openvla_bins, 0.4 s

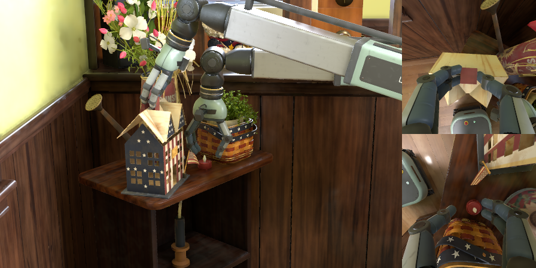R 17 43 1781, -6 94 33, -93 -17 32, 46, tips 0 -33 145, 12 31 146, -12 31 146. L -117 -86 1629, -40 83 39, 31 -28 91, 23, tips 0 20 144, 12 -20 146, -12 -20 146. Camera 1361, -2 -96 -30

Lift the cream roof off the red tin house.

122 138 142 129 139 131 94 128 128 128 128 128 128 128 128 128 109 143 70 128 128 128 16 128 128 128 128 128 128 128 128 128
